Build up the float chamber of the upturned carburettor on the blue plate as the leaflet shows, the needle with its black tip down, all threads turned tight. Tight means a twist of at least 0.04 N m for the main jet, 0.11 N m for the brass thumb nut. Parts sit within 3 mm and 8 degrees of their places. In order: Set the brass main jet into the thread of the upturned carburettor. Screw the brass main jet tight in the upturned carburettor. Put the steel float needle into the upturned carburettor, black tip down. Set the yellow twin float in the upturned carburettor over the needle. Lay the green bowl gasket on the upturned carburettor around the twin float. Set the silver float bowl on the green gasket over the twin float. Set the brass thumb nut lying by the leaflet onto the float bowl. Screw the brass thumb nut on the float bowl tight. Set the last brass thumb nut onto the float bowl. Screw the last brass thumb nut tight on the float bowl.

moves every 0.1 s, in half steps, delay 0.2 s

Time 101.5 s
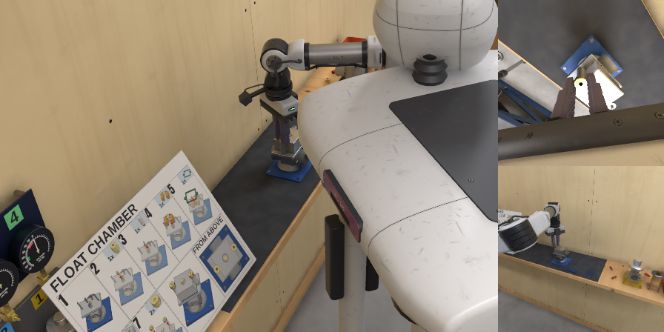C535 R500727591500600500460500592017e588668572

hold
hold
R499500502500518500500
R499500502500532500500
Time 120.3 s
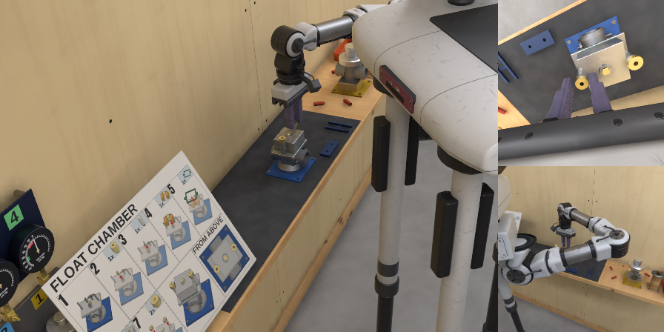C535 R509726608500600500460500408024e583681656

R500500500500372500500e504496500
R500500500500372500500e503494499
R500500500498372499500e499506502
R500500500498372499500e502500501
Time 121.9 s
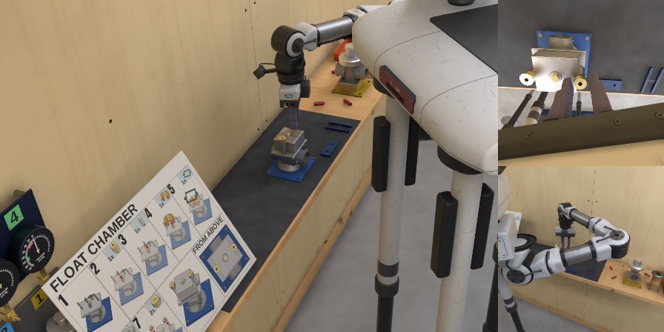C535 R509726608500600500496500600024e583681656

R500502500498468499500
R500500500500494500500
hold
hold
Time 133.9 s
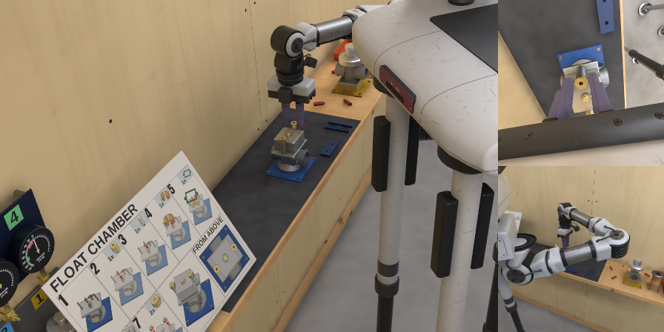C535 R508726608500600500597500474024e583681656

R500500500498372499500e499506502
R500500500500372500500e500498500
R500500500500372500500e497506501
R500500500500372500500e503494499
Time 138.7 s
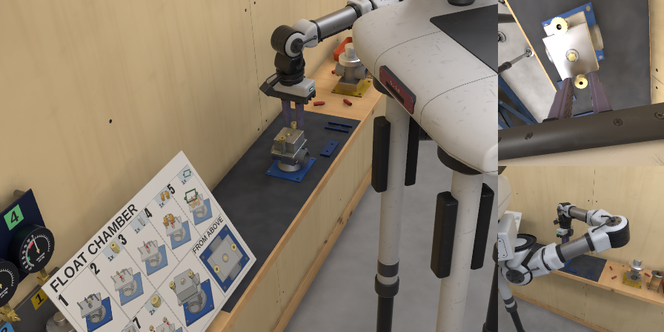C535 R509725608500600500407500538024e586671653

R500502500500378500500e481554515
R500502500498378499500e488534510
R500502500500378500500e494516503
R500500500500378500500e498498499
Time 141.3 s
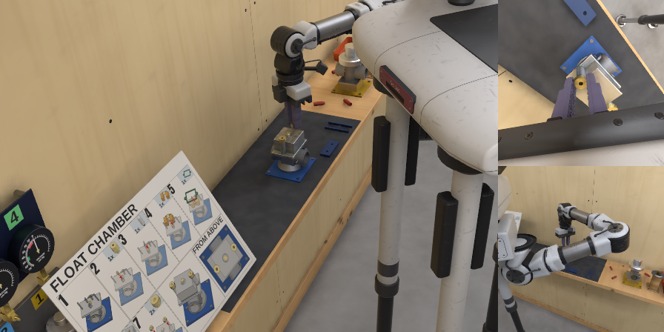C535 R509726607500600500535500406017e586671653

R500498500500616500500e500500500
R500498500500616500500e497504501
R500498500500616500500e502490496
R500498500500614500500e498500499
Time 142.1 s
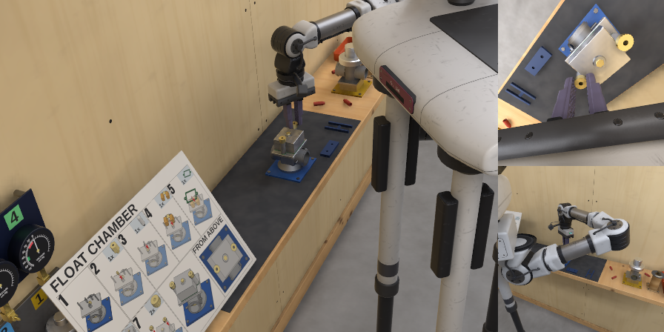C535 R509726608500600500405500468017e587670653

R498498499500576500500e499494497
R498498499500576500500e496506503
R498498499500570500500
R498498499500544500500
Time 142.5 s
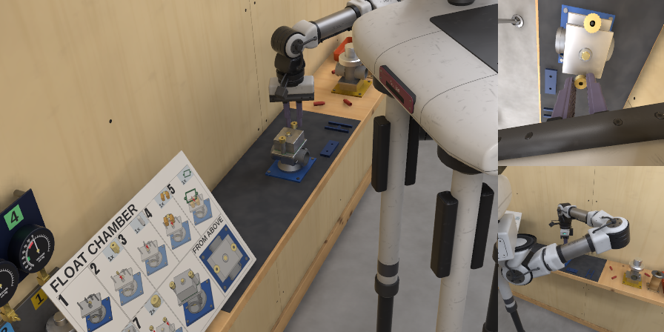C535 R509726608500600500402500522017e586670653

R498498499500518500500
hold
hold
R498498499500516500500
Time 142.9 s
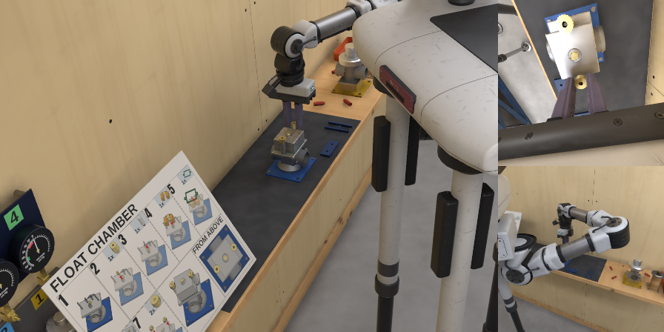C535 R509726608500600500412500547017e587668652

R498498499500530500500
R498498499500526500500
hold
hold
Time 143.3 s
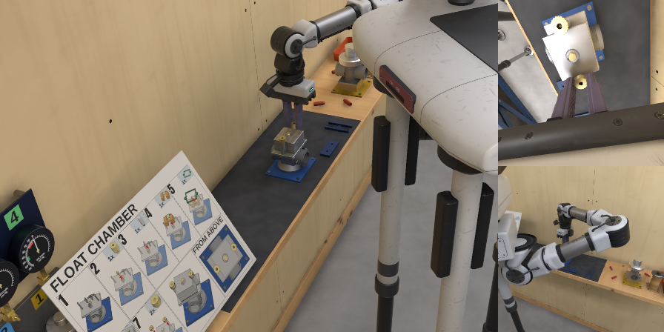C535 R509726608500600500419500558017e587666651

hold
R498498499499516502500e503498499
R498498499499532502510
R498498499500526500507
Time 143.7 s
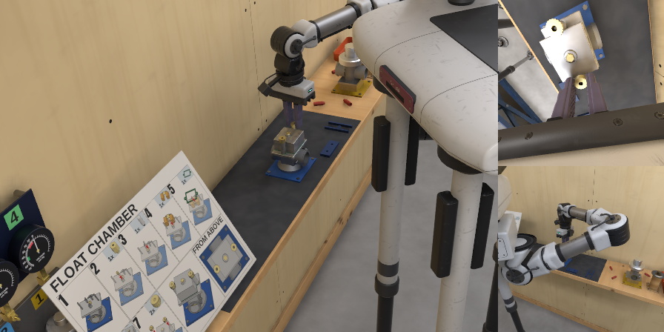C535 R509726608500600500420500561017e587666651

hold
hold
R500500500499492502500
R502500501500454500500
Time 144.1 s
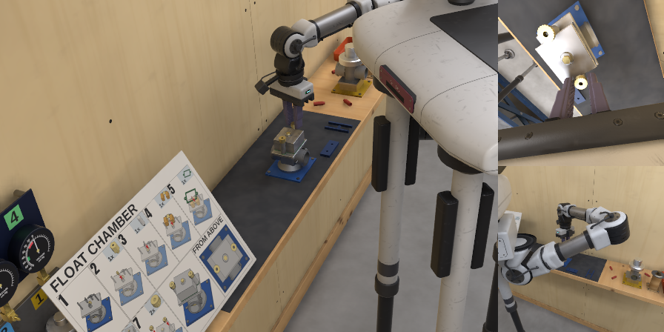C535 R508726607500600500430500572027e587664650

R502500501500410500500e491544518
R500498500500386500500
R500498500500388500476e485556519
R500500500500428500500
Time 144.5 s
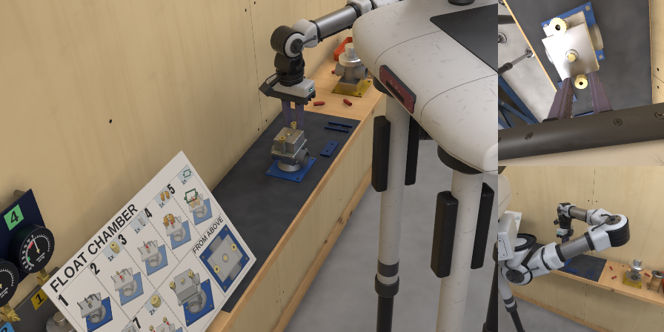C535 R509726608500600500404500528024e586671653

R500500500500470500500
hold
hold
hold
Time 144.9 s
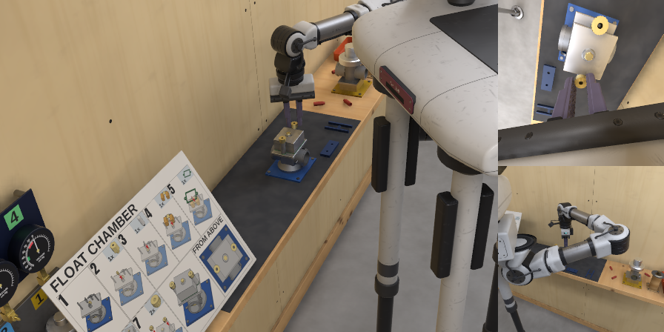C535 R509725608500600500400500496016e585676655

R500500500500524500500
R500500500500546500500
R500500500500560500500
R500500500500560500500
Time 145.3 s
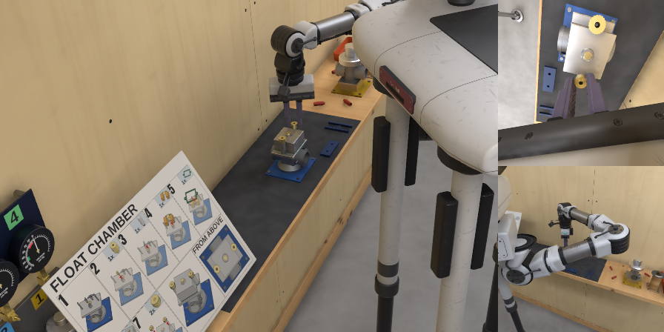C535 R509725608500600500401500511016e586674654

R500500500500560500500e505476491
R500500500500556500500
R500500500500536500500
hold
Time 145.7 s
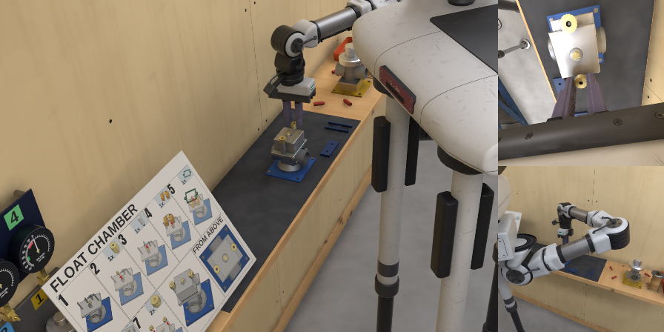C535 R509725608500600500414500550016e587668652

hold
hold
R498500499500518500500
R498500499500532500500
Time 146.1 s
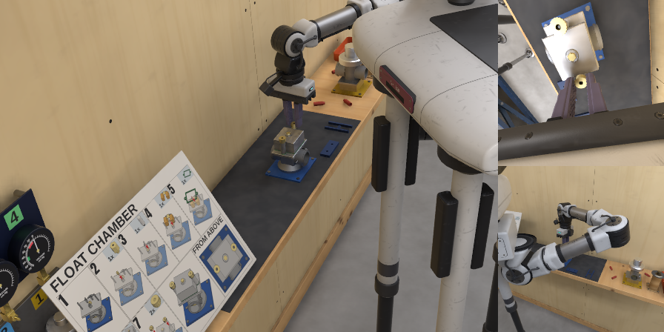C535 R509726608500600500417500556016e587667652

R500500500500526500500
hold
R500500500500502500500
hold
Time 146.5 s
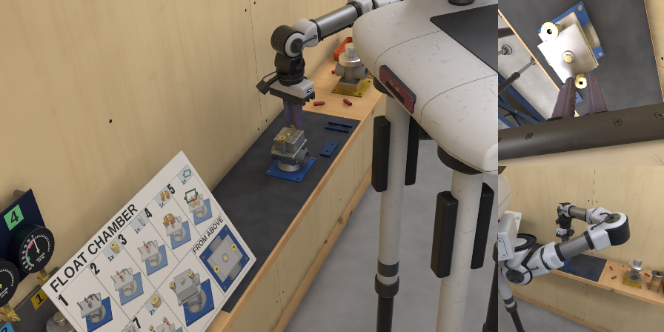C535 R509726608500600500426500568016e588665651

hold
R498500499500508500500
R498500499500514500510
R498500499500510500507
R500500500500504500500
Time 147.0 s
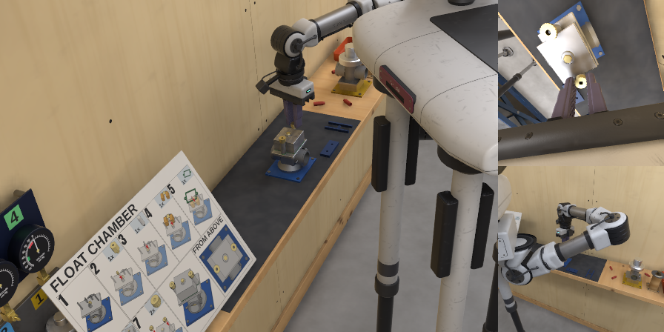C535 R509726608500600500430500571016e588664650

hold
R500500500500492500500
R500500500500452500500e493528512
R500500500500406500500
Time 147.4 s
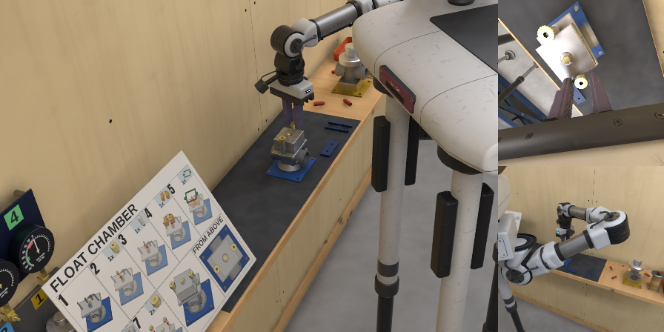C535 R509726607500600500430500571023e588664650

R500502500500380500500
R500500500500374500500e483560520
R500500500500374500500
R500500500498374499500
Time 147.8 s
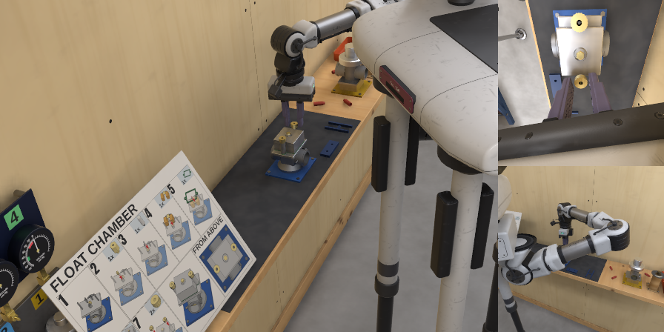C535 R509725607500600500400500505023e585674654

R500502500500376500500e493520505
R500502500500376500500
R500500500500376500500e500498500
R500500500498382499476e497504501
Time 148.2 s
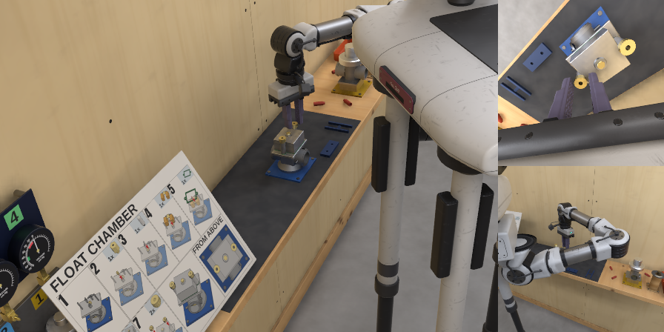C535 R509726608500600500432500427023e583681656

R500500500500422500500
R500500500
hold
hold
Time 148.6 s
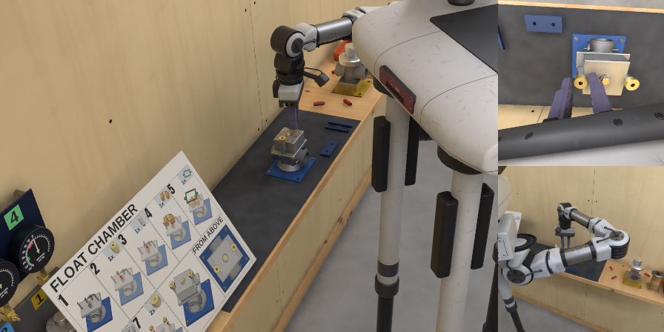C535 R508726607500600500482500402023e583682656

hold
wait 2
R500500500500544500500
R500500500500588500500
R500500500500612500500
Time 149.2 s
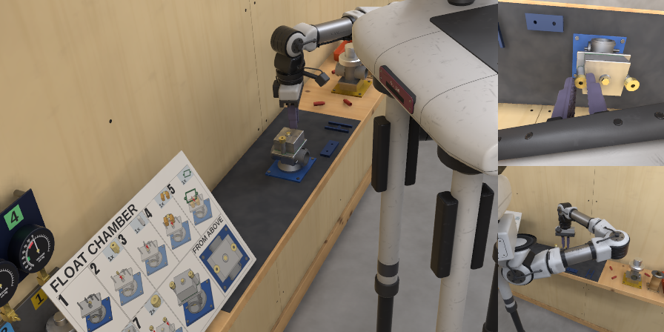C535 R508726608500600500480500402017e583681656

R500500500500612500500
R500500500501612498500e511452483
R500500500501610498500e501484494
R500500500502598501500e496498498
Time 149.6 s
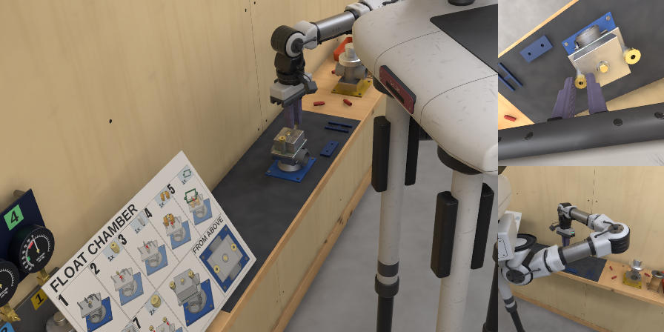C535 R509726608500600500413500452017e586671653

R500500500502584501500
R500500500500576500500e500500500
R500500500500576500500e497504501
R498500499500574500500
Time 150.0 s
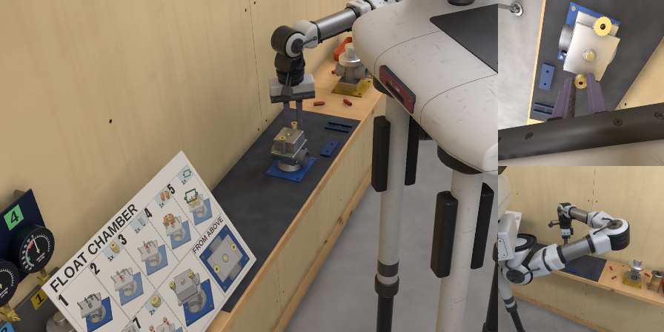C535 R509726608500600500400500506017e587670653

R498500499500570500500
R498500499500546500500
hold
hold
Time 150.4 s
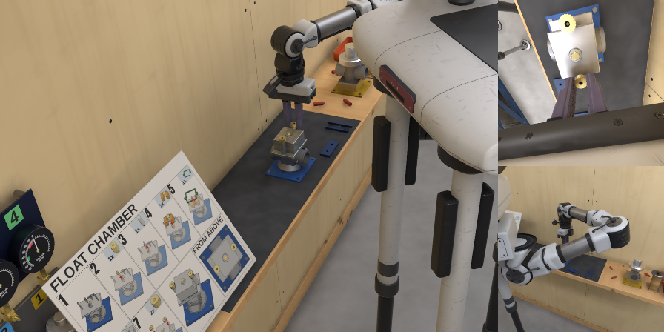C535 R509726608500600500415500553017e587666651

hold
R498498499500516500500
R498498499500532500500e503488495
R498498499500526500500
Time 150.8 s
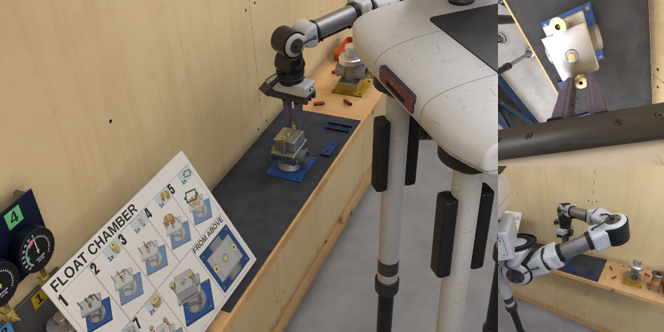C535 R509726608500600500419500559017e588665651

hold
hold
R498498499499506502500
R498498499499512502510
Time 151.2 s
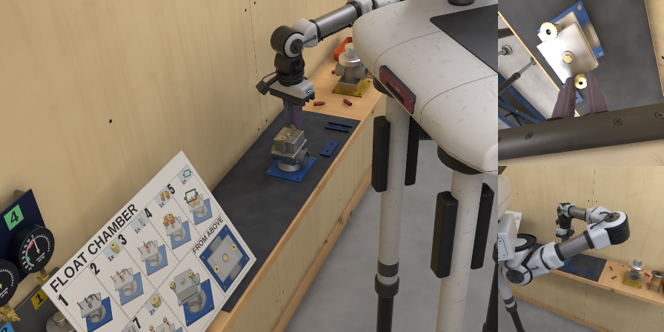C535 R509726608500600500427500568017e588664650

R498498499500510500507
hold
hold
R500500500500490500500
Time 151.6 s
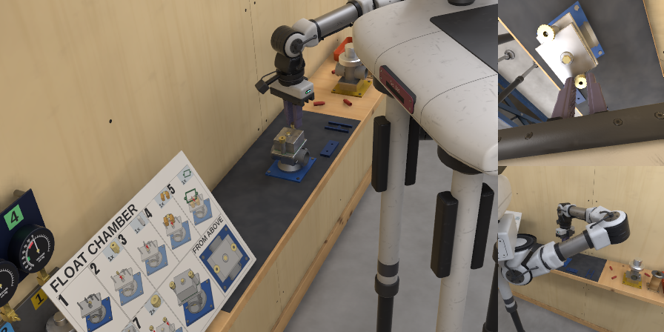C535 R509726608500600500431500573019e588663650

R502500501500450500500
R502500501500404500500e491550522
R500502500498378499500
R500502500498372499500
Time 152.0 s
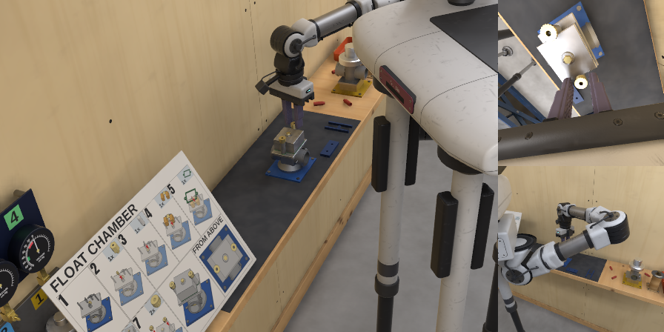C535 R509725607500600500417500556024e587668652

R500500500500372500500
R500500500499372502500
R500500500500372500500e492526507
R500502500500372500500e494516503
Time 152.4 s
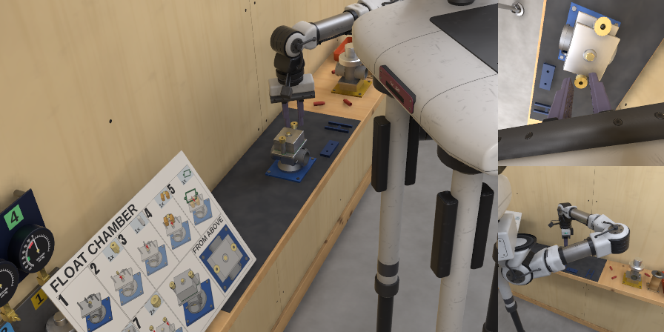C535 R509725608500600500404500470024e584679655

R500500500500372500500e498500499
R500500500498372499500e496510503
R500500500500372500500e501494498
R500500500500370500500e500500500
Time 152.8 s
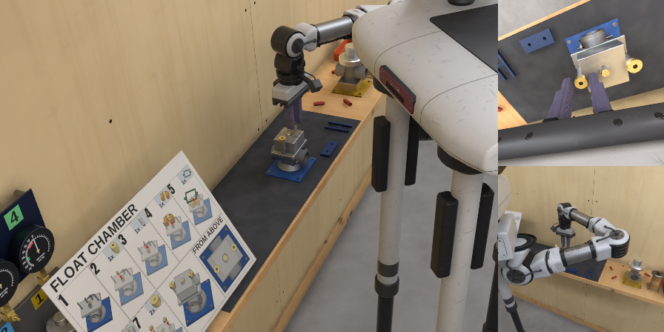C535 R508726608500600500464500407024e583681656

R500500500500372500500e503494499
R500500500498372499500e499506502
R500500500498372499500e500500500
R500500500498372499500e499506502
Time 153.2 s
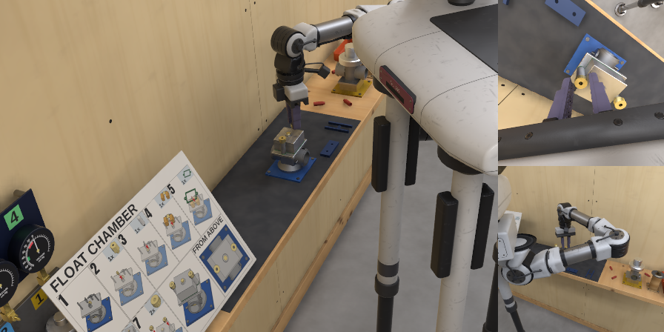C535 R508726608500600500550501414024e583681656

R500500500500372500500e500500500
R500500500500372500500e503494499
R500500500498372499500e503494499
R500500500498372499500e500500500
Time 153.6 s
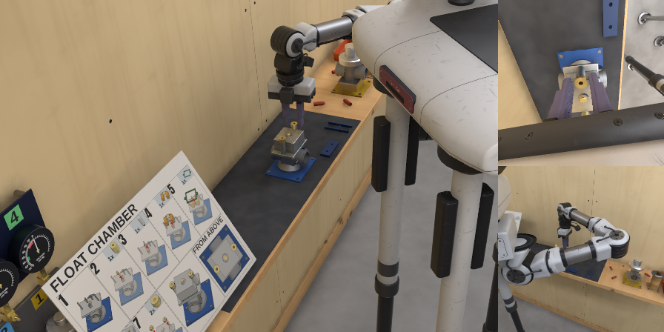C535 R509726607500600500599500486024e583681656

R500500500498372499500e499506502
R500500500500370500500e500500500
R500500500500370500500e499506502
R500500500500372500500e501494498
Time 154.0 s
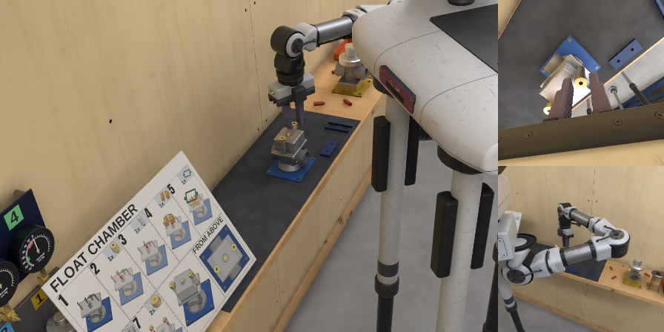C535 R509726608500600500573500569024e583681656

R500500500498372499500e497504501
R500500500498380499476
R500500500498422499500
R500500500500468500500
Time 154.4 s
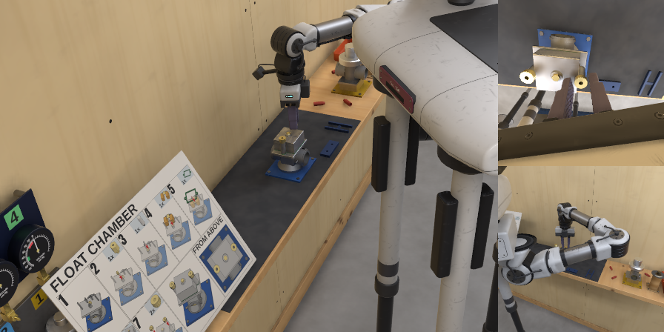C535 R509726607500600500491500600024e582683656

hold
hold
hold
hold
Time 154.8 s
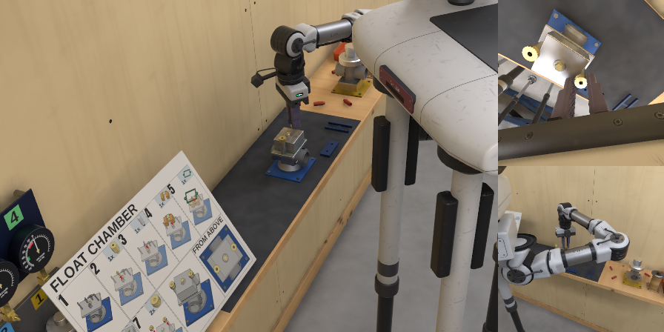C535 R509726608500600500468500595017e582685657

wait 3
R499500497
hold
hold
R499500497500546500500
R499500497500592500500
R499500497500616500500
R499500497502618501500e519444485
